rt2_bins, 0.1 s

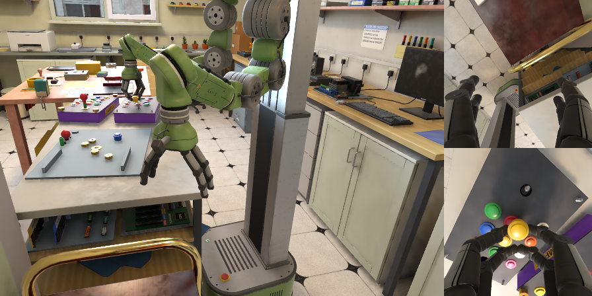R 430 -486 93, 1 1 -100, 93 37 1, 24, tips 18 -19 146, 18 20 146, -18 5 142, -18 -7 142. L 417 462 138, 0 0 -100, 79 -62 0, 126, tips 18 74 147, 18 -74 147, -18 -74 147, -18 74 147. Base. Camera 536 1050 494, -33 -85 -41, -94 34 3

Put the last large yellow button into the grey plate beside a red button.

0 114 110 128 128 128 117 236 128 128 128 128 128 128 128 128 128 128 128 128 128 128 128 128 128 128 0 128 128 128 128 128 128 128 128 128 128 128 128 128 128 128
